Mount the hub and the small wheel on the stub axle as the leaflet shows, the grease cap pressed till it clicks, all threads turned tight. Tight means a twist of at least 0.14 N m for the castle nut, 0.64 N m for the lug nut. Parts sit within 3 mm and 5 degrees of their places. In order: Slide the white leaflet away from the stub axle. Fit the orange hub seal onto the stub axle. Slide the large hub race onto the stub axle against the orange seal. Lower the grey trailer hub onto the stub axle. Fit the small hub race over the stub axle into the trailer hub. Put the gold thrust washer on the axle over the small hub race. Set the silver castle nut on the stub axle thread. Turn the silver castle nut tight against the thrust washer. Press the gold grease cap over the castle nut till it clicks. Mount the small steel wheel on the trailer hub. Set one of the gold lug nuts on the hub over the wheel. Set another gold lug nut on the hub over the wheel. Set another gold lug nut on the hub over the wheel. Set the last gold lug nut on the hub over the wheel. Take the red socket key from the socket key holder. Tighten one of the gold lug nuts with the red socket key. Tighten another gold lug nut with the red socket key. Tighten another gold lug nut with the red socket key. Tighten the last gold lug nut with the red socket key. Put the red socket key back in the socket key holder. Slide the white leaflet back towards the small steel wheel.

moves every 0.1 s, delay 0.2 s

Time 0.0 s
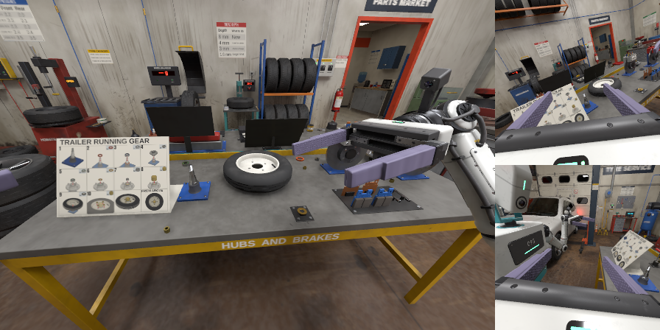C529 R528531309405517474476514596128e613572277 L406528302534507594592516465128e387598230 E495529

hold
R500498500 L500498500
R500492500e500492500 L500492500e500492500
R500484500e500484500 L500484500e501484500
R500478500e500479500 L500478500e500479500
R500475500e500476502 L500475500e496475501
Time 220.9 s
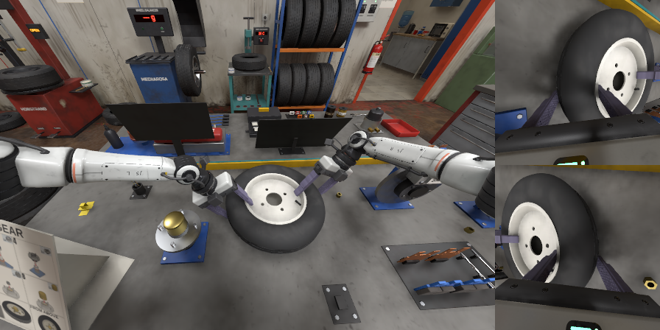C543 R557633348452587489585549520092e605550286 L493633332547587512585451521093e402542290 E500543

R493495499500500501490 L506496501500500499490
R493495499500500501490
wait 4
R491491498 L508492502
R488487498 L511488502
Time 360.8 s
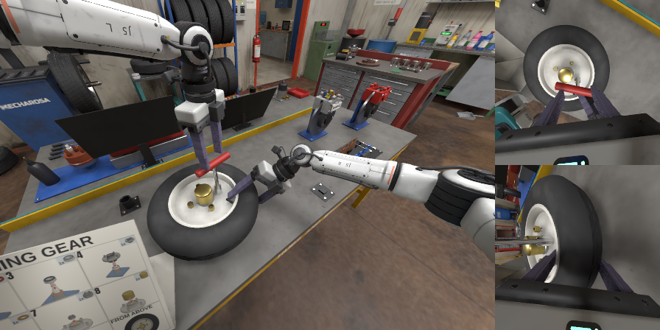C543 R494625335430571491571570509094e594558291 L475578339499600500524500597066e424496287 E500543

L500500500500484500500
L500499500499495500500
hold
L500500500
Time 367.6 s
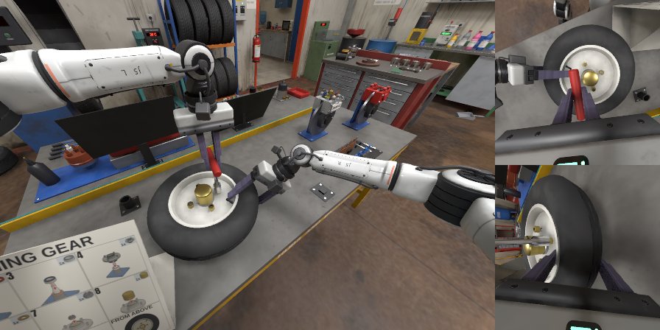C543 R494625335430571491571570509094e594558291 L475584338499600498408498462021e416518294 E500543

L504493467500516501500
L495499465500516501500e481496491
L487500471499514500500e477497489
L487504482499509499500
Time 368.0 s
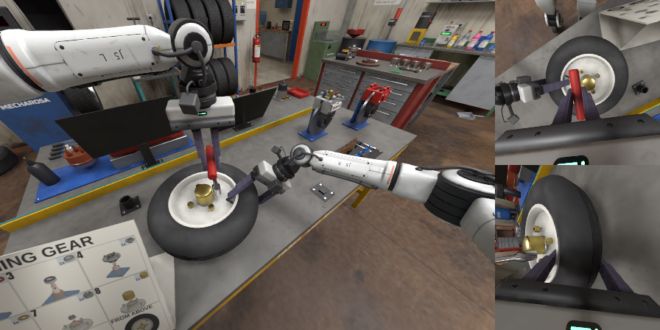C543 R494625335430571491571570509094e594558291 L476577328498600499402498481021e414514292 E500543

L493507491499504500500
hold
hold
hold
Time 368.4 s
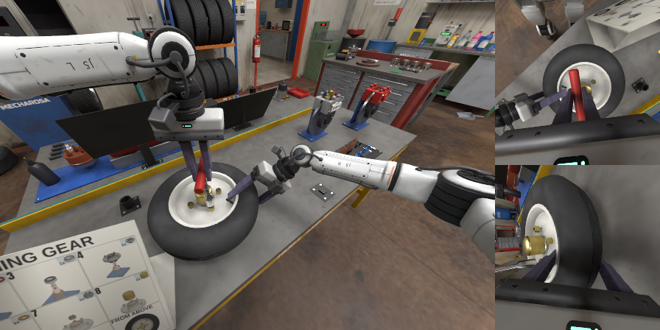C543 R494625335430571491571570509094e594558291 L472579321498600498400498492021e406515289 E500543

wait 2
L501504500
L501508500500499500500
L500509500
L500508500
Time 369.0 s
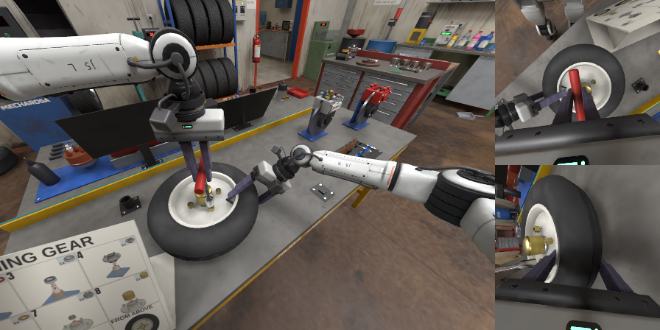C543 R494625335430571491571570509094e594558291 L472581321498600498400498492021e406516289 E500543

L500505500
hold
hold
L500503500
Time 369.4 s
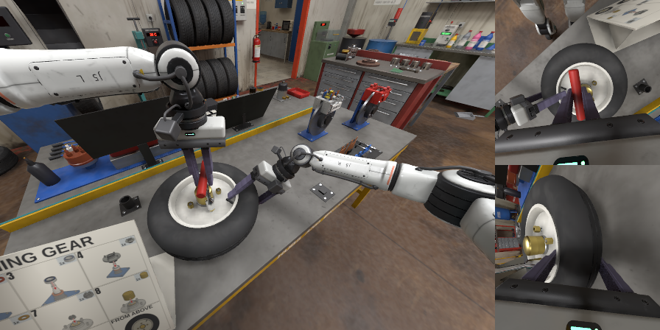C543 R494625335430571491571570509094e594558291 L472583321498600498400498491021e406517290 E500543

L500506500
L500507500
L500506500500502500500
L500504500500511500500
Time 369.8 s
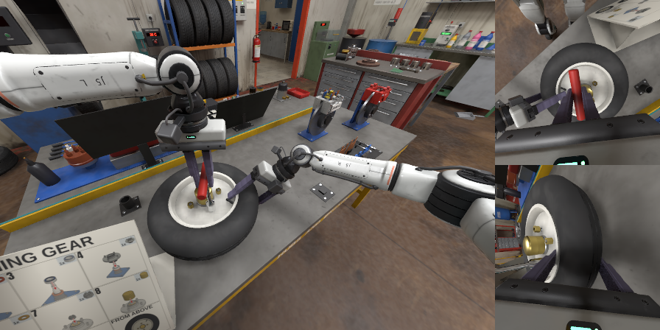C543 R494625335430571491571570509094e594558291 L472585321498600498400498491021e406517290 E500543

L500501500500523499500
L500499500499532499500
L500499500499538499500
L501499499499541499500e499502500
